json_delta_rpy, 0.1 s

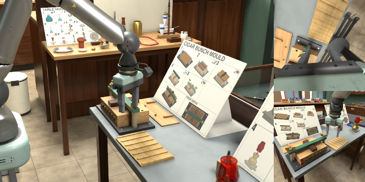R 475 -151 122, 0 0 -100, -87 -48 0, 62. Camera 42 -1221 612, 37 86 -35, 92 -40 0

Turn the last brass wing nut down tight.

{"arm": {"position": {"x": -2.8, "y": 14.3, "z": 0.0}, "rotation": {"roll": -0.2, "pitch": 0.4, "yaw": 1.3}}}
